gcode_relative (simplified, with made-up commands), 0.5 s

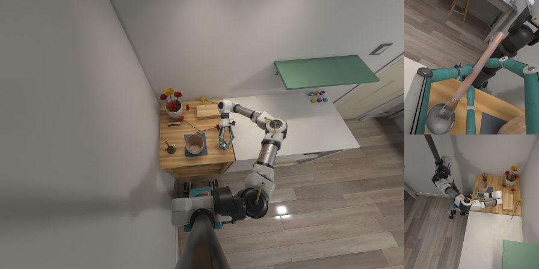R 369 -198 958, -87 2 -50, 1 100 1, 35, tips 0 -4 197, 26 16 199, -33 17 200. Base. Camera 72 -12 1853, 42 -3 -91, -8 -100 0

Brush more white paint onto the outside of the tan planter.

G91 G1 X-7.7 Y2.8 Z10.0 A0.0 B-0.4 C0.3 S37.3
